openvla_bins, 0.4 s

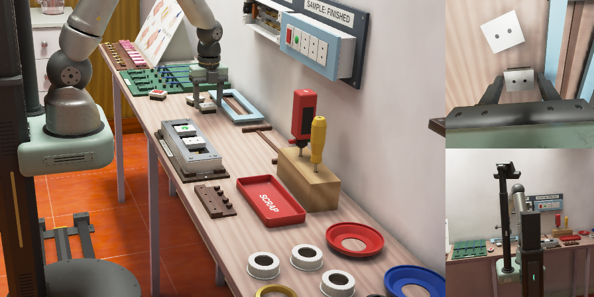R -46 -138 1781, -3 92 40, 94 -11 33, 61. Base. Camera 619, 3 -92 -40

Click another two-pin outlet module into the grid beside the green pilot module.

128 128 128 130 128 128 85 128 128 128
